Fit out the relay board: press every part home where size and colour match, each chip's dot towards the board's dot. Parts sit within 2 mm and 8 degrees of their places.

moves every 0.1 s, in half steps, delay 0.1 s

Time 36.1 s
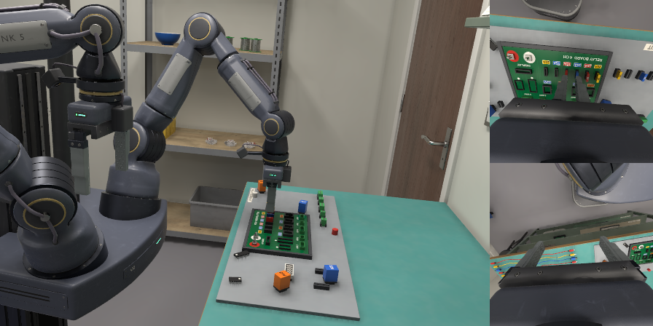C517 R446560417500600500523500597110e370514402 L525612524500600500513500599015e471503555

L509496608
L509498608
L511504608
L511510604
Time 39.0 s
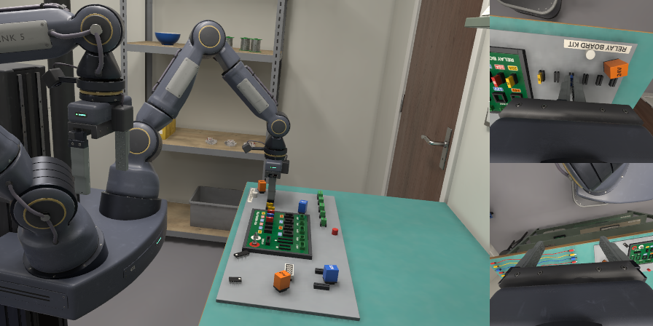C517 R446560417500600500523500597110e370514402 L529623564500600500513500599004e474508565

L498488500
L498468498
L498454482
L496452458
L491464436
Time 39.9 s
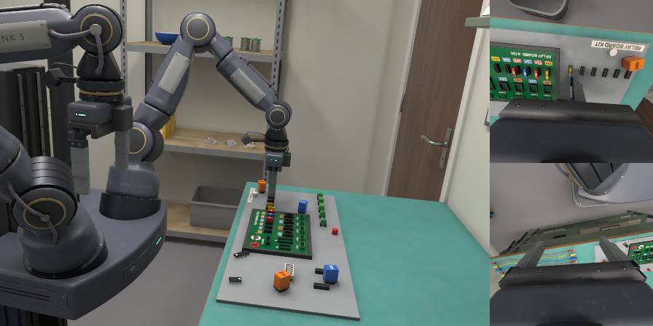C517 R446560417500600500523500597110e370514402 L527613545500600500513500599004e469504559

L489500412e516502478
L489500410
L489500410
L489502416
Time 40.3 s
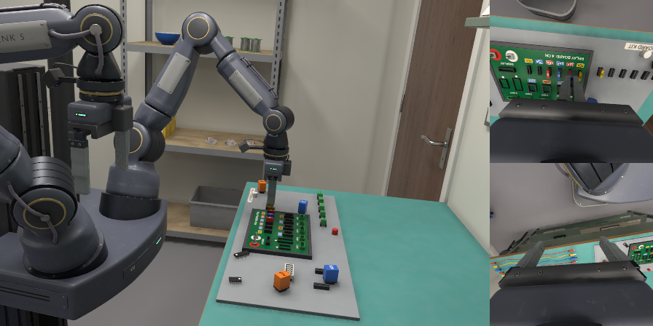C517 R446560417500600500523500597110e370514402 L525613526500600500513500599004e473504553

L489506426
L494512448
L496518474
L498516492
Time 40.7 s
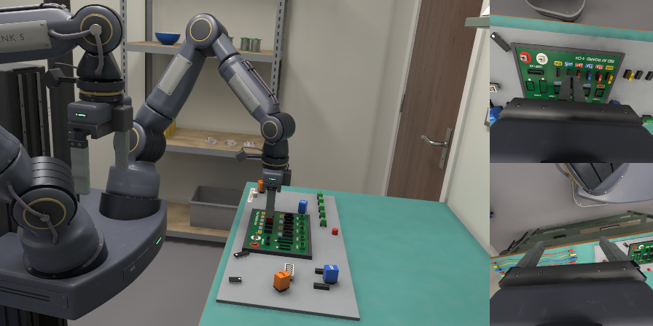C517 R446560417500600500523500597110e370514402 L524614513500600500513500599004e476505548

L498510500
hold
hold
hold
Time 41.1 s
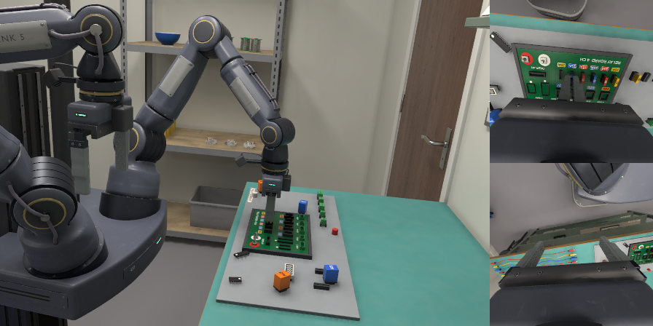C517 R446560417500600500523500597110e370514402 L524617512500600500513500599004e477506547

L500504500500502500500
L500510500
L498516502
L498522502
L498528502
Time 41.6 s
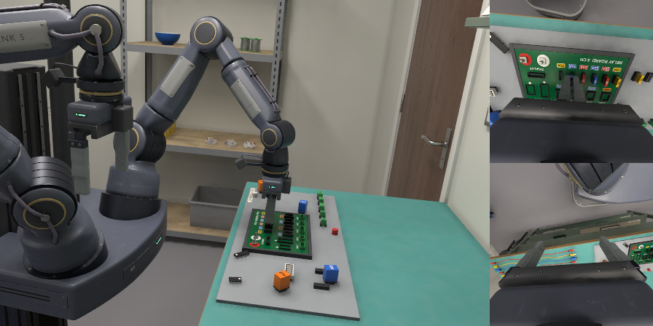C517 R446560417500600500523500597110e370514402 L524619512500600500513500599004e479506546

L498536502
L498532502
L498530502
L498516502
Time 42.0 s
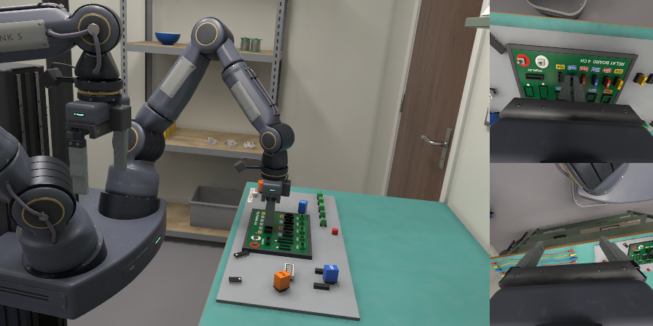C517 R445560417500600500523500597110e370513402 L524620512500600500513500599004e480507546

L498502502
L498500502
hold
hold
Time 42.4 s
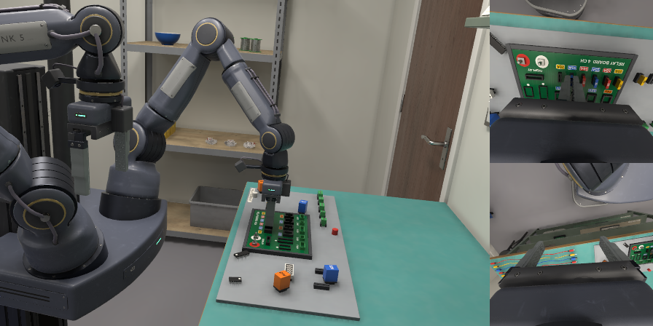C517 R446560417500600500523500597110e370514402 L524620512500600500513500599004e479507546

hold
L498500502500500500511
hold
hold
hold
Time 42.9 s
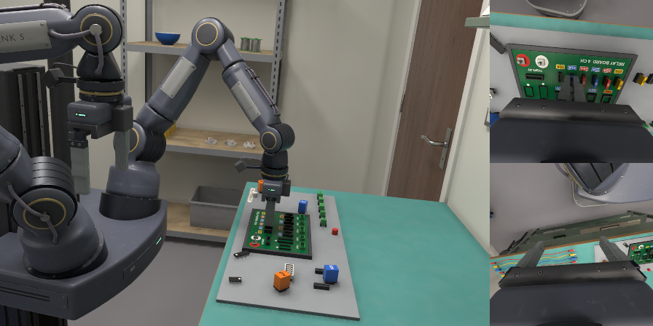C517 R446560417500600500523500597110e370514402 L524620512500600500513500599015e480507546

L498496500
L498482500
L498468502
L500468516
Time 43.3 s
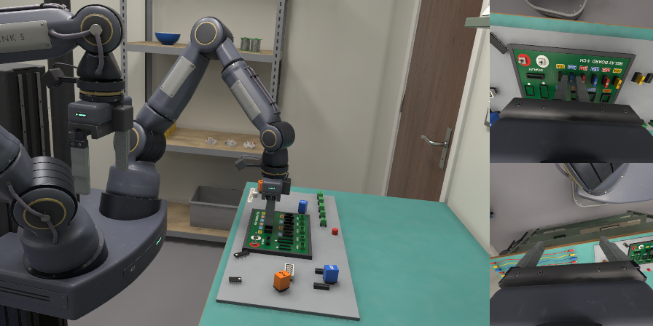C517 R446560417500600500523500597110e370514402 L524617512500600500513500599015e478506547

L502478534
L505488562
L507496582
L507498594
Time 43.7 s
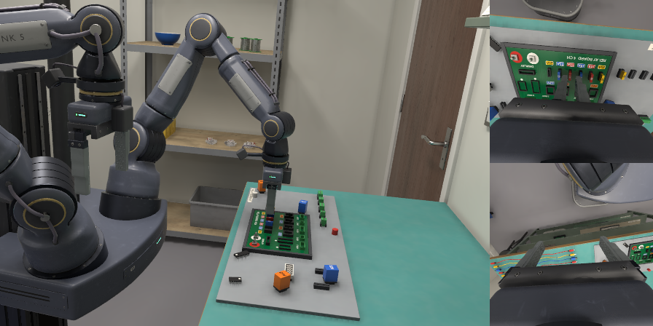C517 R446560417500600500523500597110e370514402 L525614523500600500513500599015e474504553

L507500596
L507502596
L507506588
L505510572
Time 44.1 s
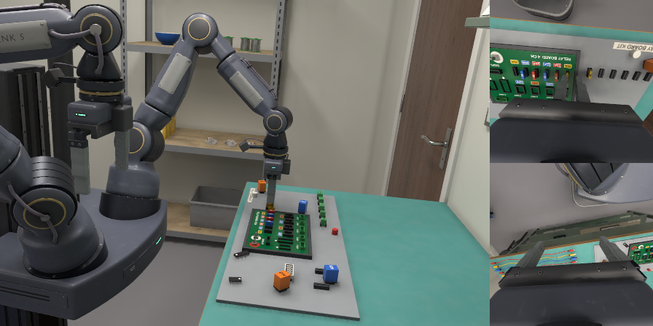C517 R446560417500600500523500597110e370514402 L526614540500600500513500599015e471504559

L502514548
L500510524
hold
hold
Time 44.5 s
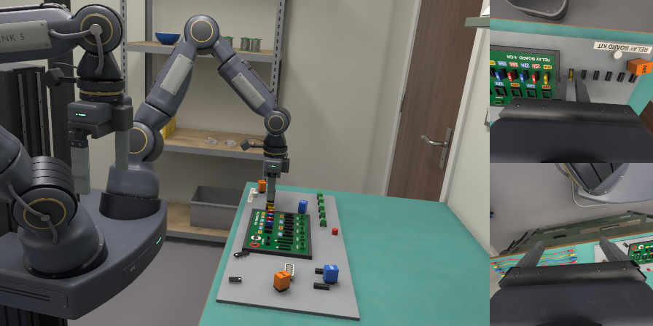C517 R446560417500600500523500597110e370514402 L527617549500600500513500599015e471505562

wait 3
L500498498
hold
hold
L498500500
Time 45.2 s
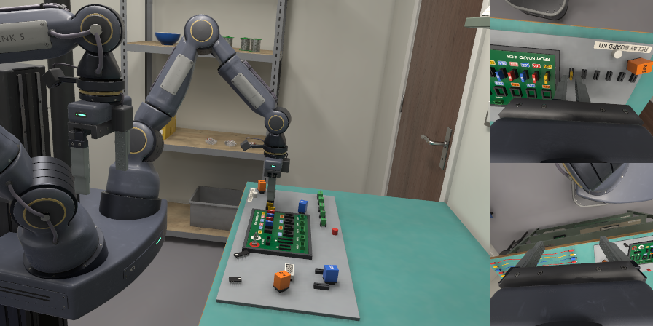C517 R446560417500600500523500597110e370514402 L527617549500600500513500599015e471505562

hold
L498502500
L498512500
L498524500
L498528502
L498522502
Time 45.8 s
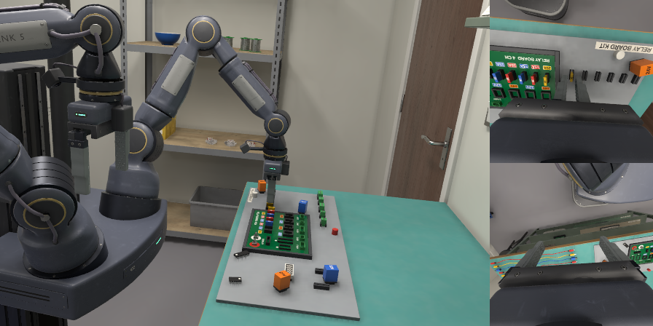C517 R446560417500600500523500597110e370514402 L527620549500600500513500599015e474506561

L498512500
hold
hold
hold
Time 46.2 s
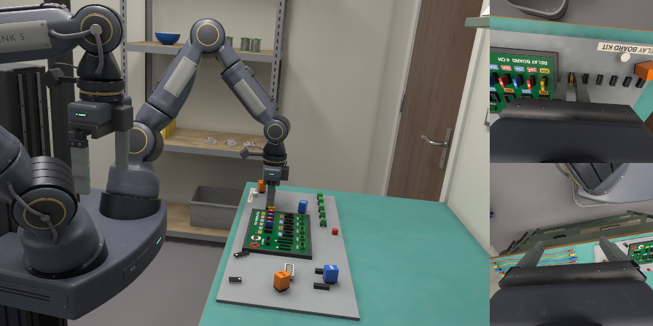C517 R446560417500600500523500597110e370514402 L527623549500600500513500599015e475507561

L498498500500500500485
hold
hold
hold
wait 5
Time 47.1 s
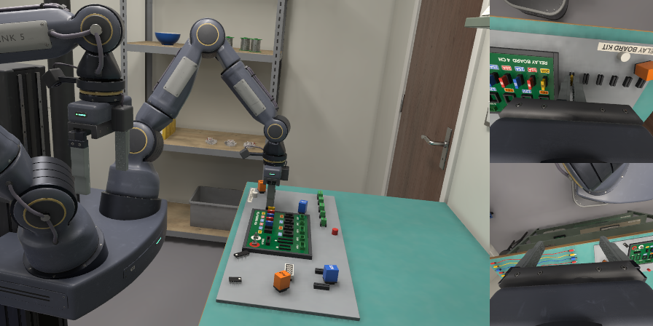C517 R446560417500600500523500597110e370514402 L527623549500600500513500599004e475507561

hold
L498488500
L498468498
L496454482
L494452460
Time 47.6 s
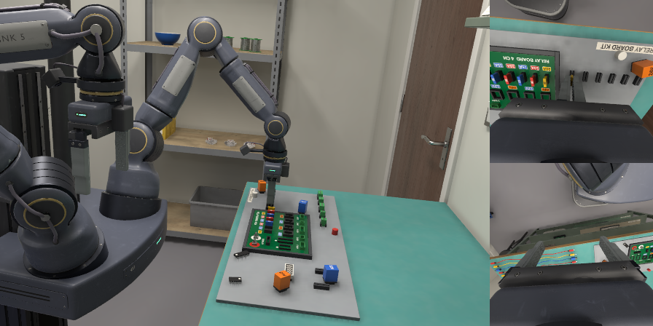C517 R446560417500600500523500597110e370514402 L527617547500600500513500599004e471505561

L491464438
L491480420
L491496410
L491500408
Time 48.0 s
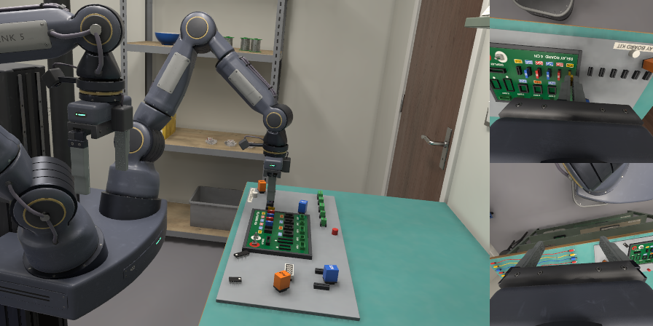C517 R446560417500600500523500597110e370514402 L525613532500600500513500599004e471504556

L489500410
L489498410
L491502416
L491506426
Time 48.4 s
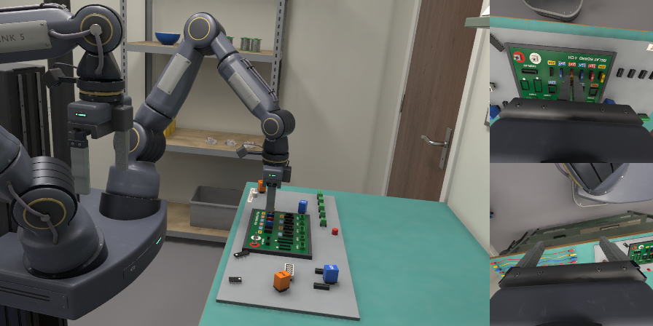C517 R446560417500600500523500597110e370514402 L524613515500600500513500599004e474504551

L494514448
L496520472
L498518492
hold
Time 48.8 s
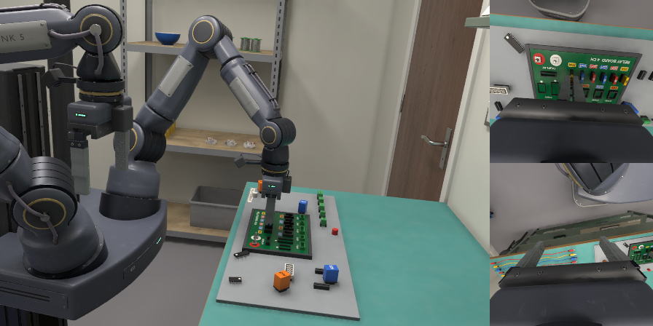C517 R446560417500600500523500597110e370514402 L523616506500600500513500599004e479506544

hold
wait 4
L498498504
hold
hold
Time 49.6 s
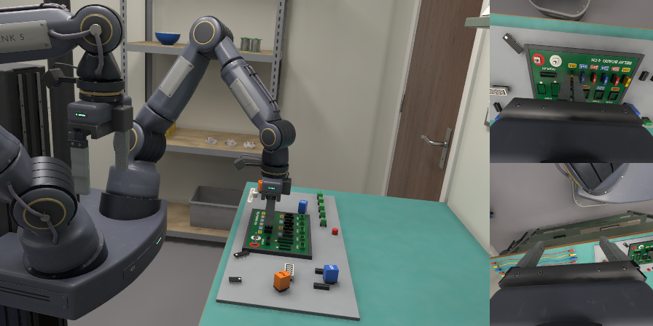C517 R446560417500600500523500597110e370514402 L523617506500600500513500599004e478506544

hold
L500506500
L500512500
L500518500
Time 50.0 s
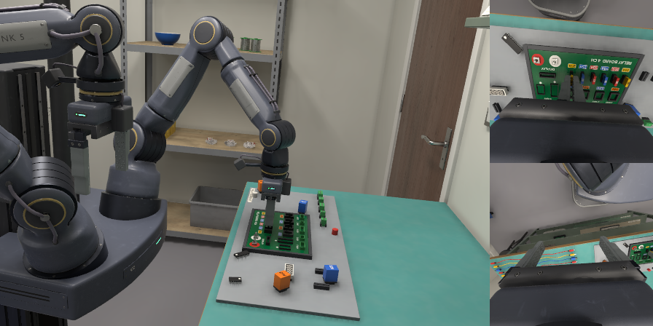C517 R446560417500600500523500597110e370514402 L523617506500600500513500599004e479506544

L498522500
L498528502
L498538502
L498534502
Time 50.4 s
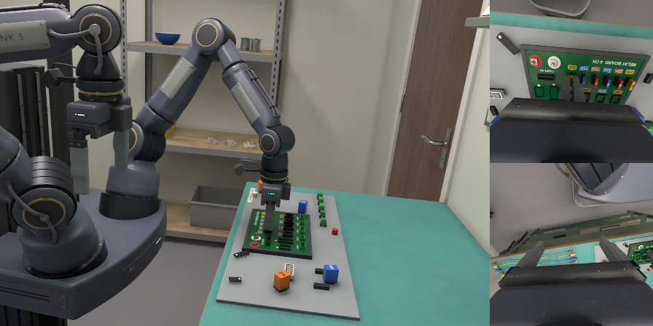C517 R446560417500600500523500597110e370513402 L523620506500600500513500599004e481507542

L498530502
L498518502
L498504502
L498500502
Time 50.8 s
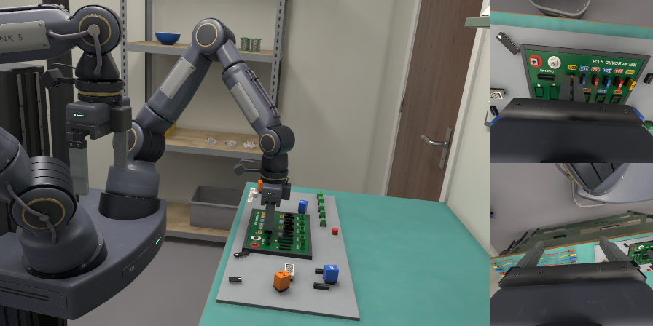C517 R446560417500600500523500597110e370514402 L523620506500600500513500599004e481507542

hold
hold
hold
L498500502500500500512
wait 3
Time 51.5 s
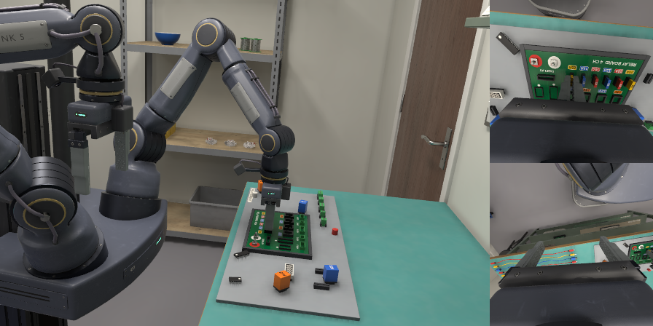C517 R446560417500600500523500597110e370514402 L523620506500600500513500599004e480507543

hold
hold
L498496500
L498484500
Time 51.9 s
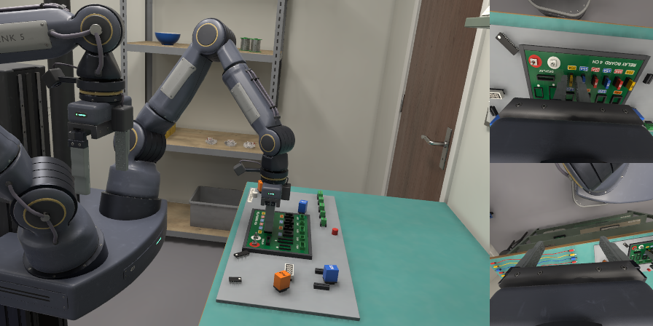C517 R446560417500600500523500597110e370514402 L523620506500600500513500599016e480507543

L500470502
L508468516
L518476532
L535486558
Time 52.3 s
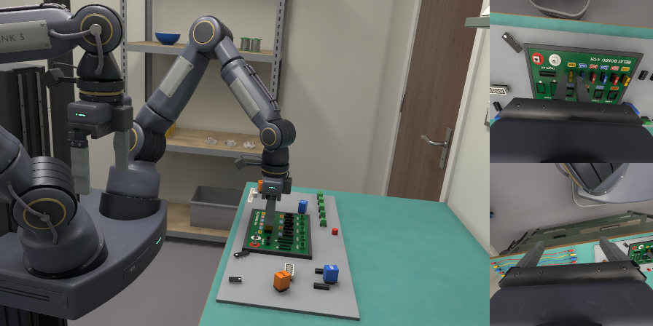C517 R446560417500600500523500597110e370514402 L524615508500600500513500599016e478505546

L549494576
L557500589
L557500589
L557500589
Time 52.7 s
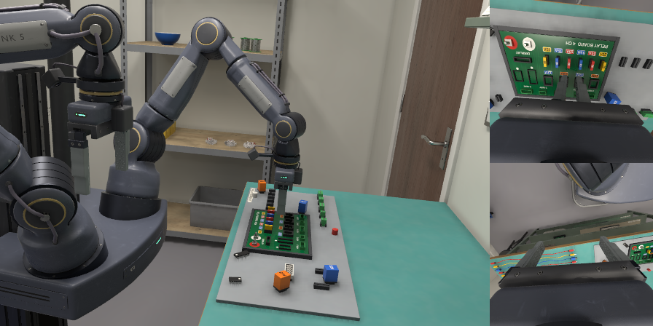C517 R446560417500600500523500597110e370514402 L535614523500600500513500599016e480508552

L557498591
L557500589
L557498591e524526532
L557500589e526530532
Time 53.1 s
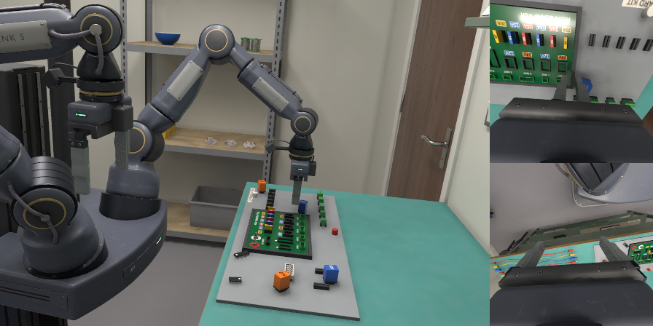C517 R446560417500600500523500597110e370514402 L547614542500600500513500599016e484512558

L557498589500498498500
L557498589
L557498589
L557504589
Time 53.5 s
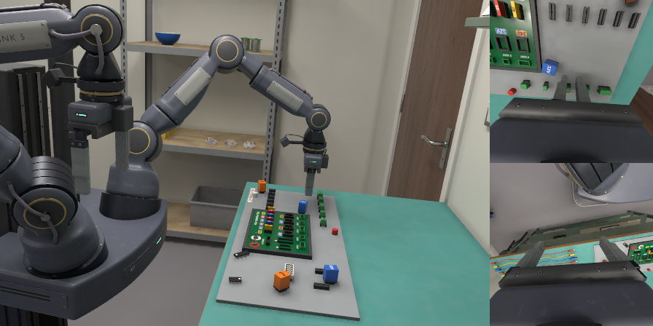C517 R446560417500600500523500597110e370514402 L557614558500600499512501599016e488518562

L553506583
L539510564
L526510544
L512508520
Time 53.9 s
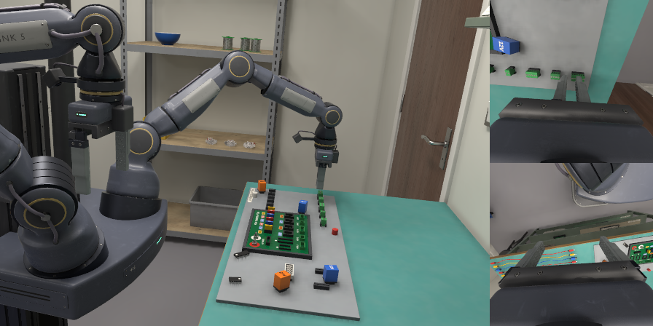C517 R446560417500600500523500597110e370514402 L569616577500600499513501599016e497529568

hold
hold
hold
hold
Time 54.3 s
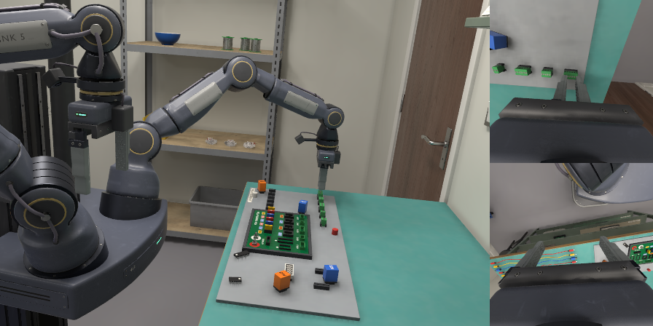C517 R446560417500600500523500597110e370514402 L570617578500600500512500599016e497530568

hold
L498496498
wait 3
L500498498500500500525
hold
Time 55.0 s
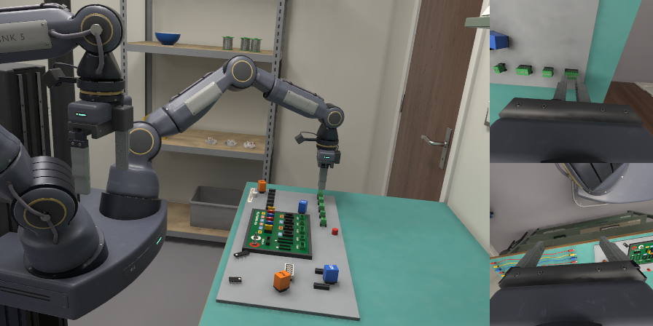C517 R446560417500600500523500597110e370514402 L570617578500600500512500599016e497530568

hold
hold
hold
hold
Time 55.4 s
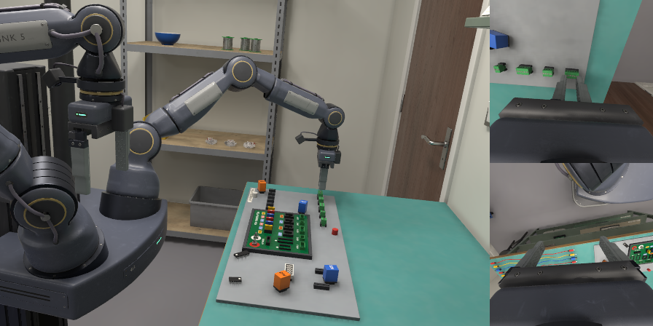C517 R446560417500600500523500597110e370514402 L570616578500600500512500599033e497530568

hold
hold
L496506500
L496520500
L498528500
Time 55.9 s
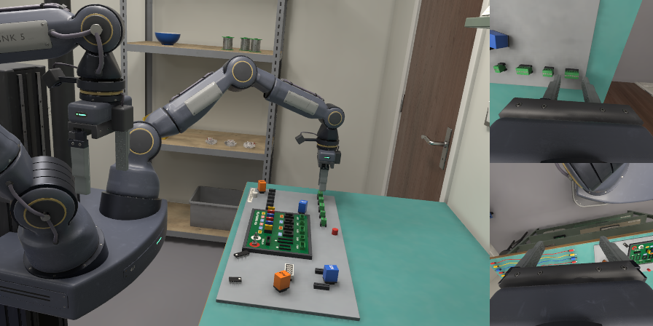C517 R446560417500600500523500597110e370514402 L570617578500600500513500599041e497530568

L498526500
L498516500
hold
L498500500
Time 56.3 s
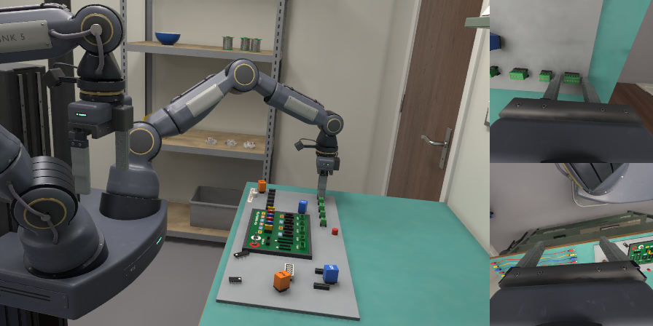C517 R446560417500600500523500597110e370514402 L570622578500600500512500599041e498532568

hold
hold
L498498500500500500460
hold
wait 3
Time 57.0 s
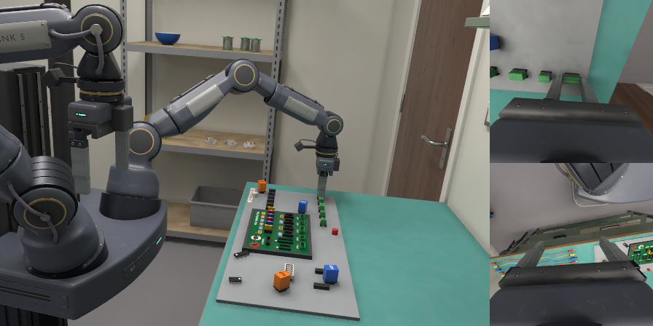C517 R446560417500600500523500597110e370514402 L570622578500600500512500599030e499532568

hold
L498488500
L498468500
L494456492
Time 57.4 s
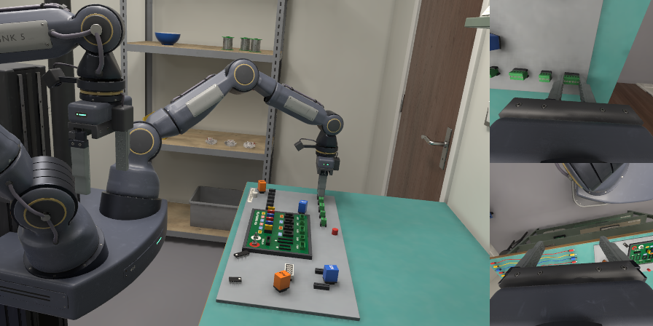C517 R446560417500600500523500597110e370514402 L570620578500600500512500599029e498531568

L490460474
L480472448
L471486422
L463496404
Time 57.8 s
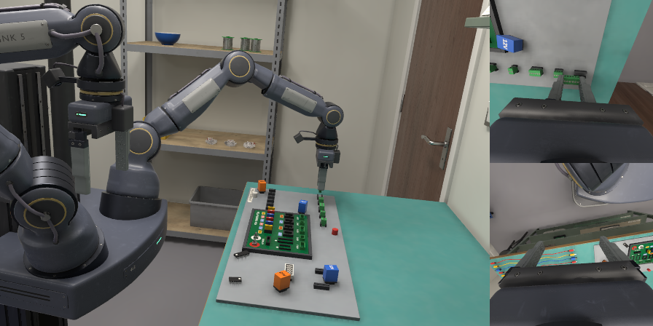C517 R446560417500600500523500597110e370514402 L567614570500600500512500599029e495526566

L461498396
L461498396
L461498394500502500500
L461500394
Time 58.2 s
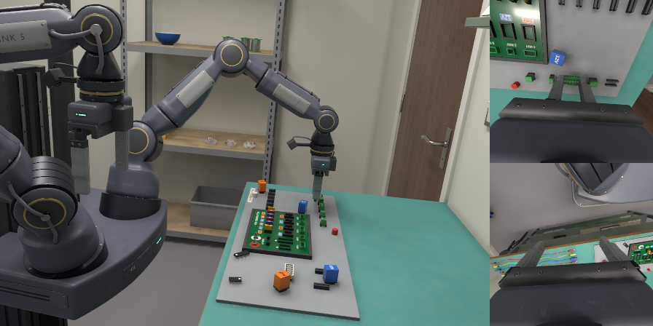C517 R446560417500600500523500597110e370514402 L559614546500600500513500599029e491518557

L459498394
L459498396
L459498394
L463500402
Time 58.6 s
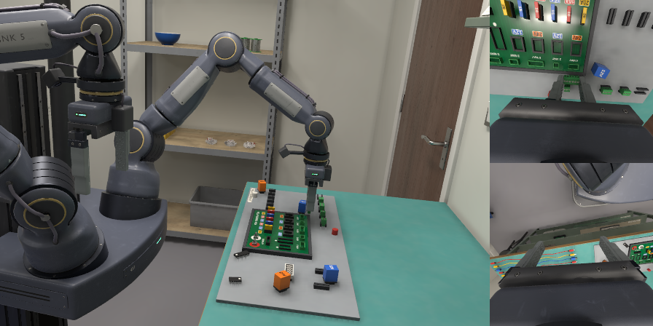C517 R446560417500600500523500597110e370514402 L551614524500600500513500599029e489514548

L467504414
L477506440
L488510468
L496510490
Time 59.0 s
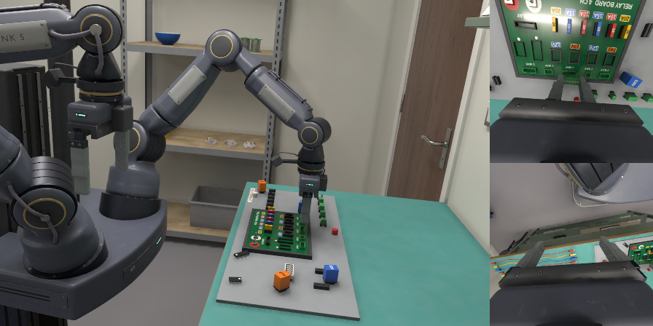C517 R446560417500600500523500597110e370514402 L546616511500600500513499599029e489513542

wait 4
L498498502
hold
L498498504
hold
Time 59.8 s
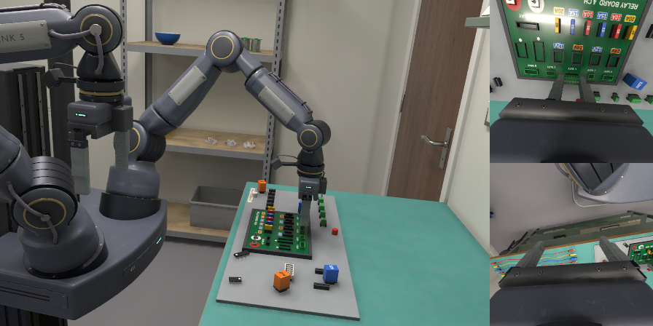C517 R446560417500600500523500597110e370514402 L546616510500600500513500599029e489514542

hold
hold
L498506500
L498512500
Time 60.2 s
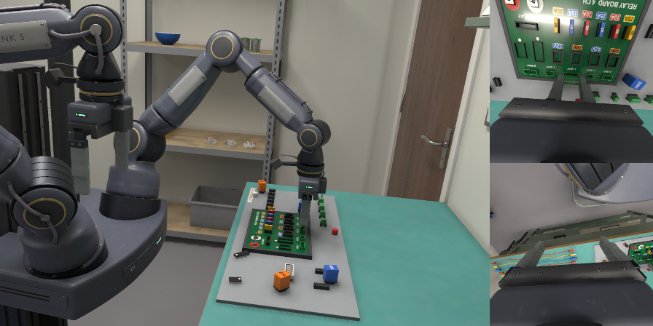C517 R446560417500600500523500597110e370514402 L546617511500600500513500599029e489514542

L498518502
L500522502
L498530500
L498532500
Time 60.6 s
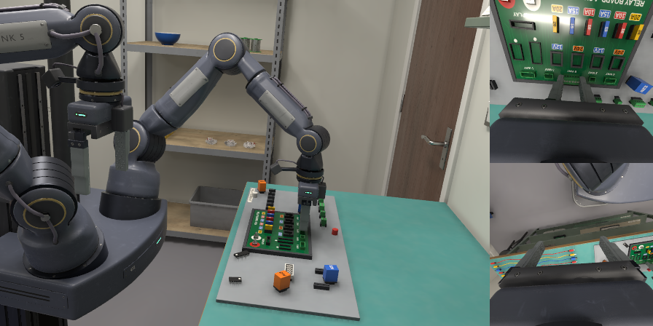C517 R446560417500600500523500597110e370513402 L546620511500600500513500599029e491515541

L498532502
L498530502
L498516502e506508504
L498504502
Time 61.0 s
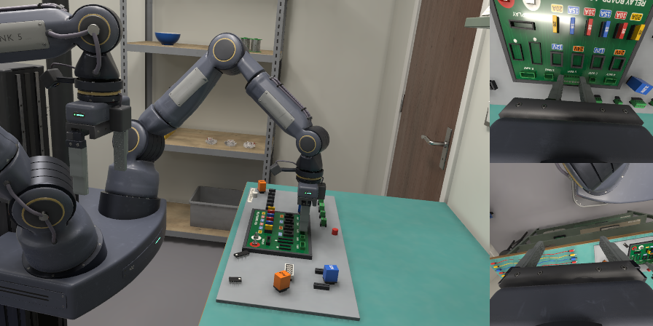C517 R446560417500600500523500597110e370513402 L546620511501600500513500599029e491515542

L498500502
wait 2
L498500500500500500510
L498500500500500500507
hold
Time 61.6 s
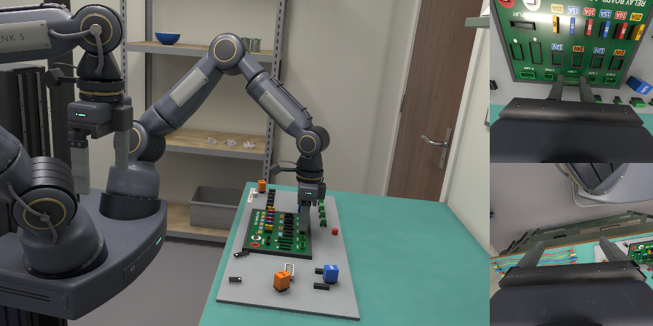C517 R446560417500600500523500597110e370514402 L546620511500600500513500599029e491515542

hold
L498496502
L498482502
L500470504
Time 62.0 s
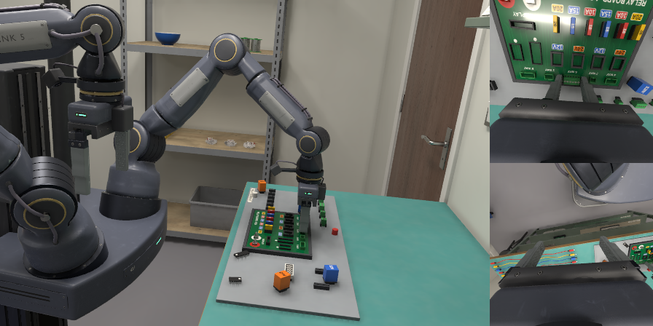C517 R446560417500600500523500597110e370514402 L546620511500600500513500599036e491515542

L510468516500498500500
L522476536500496500500
L539486564500494500500
L553494585500492500500
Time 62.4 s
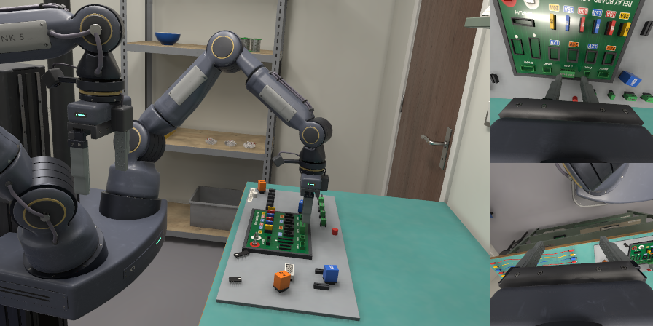C517 R446560417500600500523500597110e370514402 L548615514500600500512500599036e489514544

L563502597500490500500
L561506597500490500500
L547510576
L530512550500496500500
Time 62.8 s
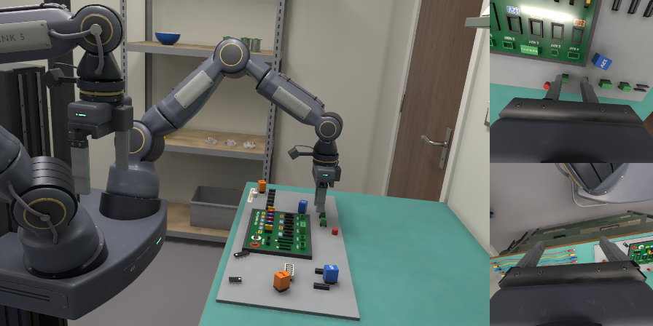C517 R446560417500600500523500597110e370514402 L562615535500600500505500600036e495520552

L514508524
hold
hold
hold
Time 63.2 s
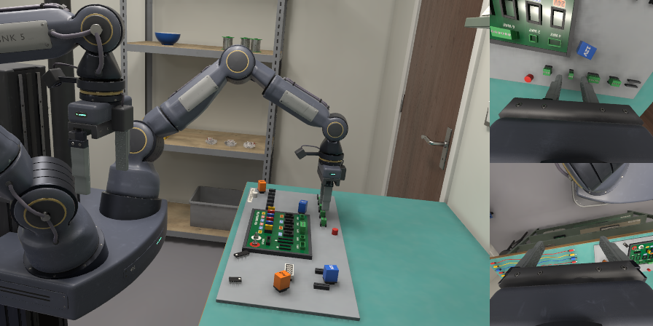C517 R446560417500600500523500597110e370514402 L565617539500600500504500600036e496522552

hold
hold
L498500498
hold
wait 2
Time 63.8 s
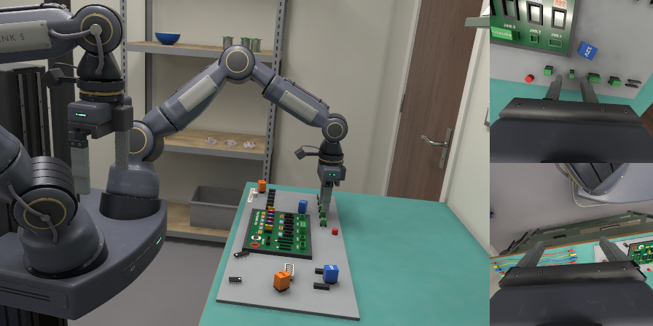C517 R446560417500600500523500597110e370514402 L565617539500600500504500600036e496522552

L498498500500500500485
hold
hold
hold
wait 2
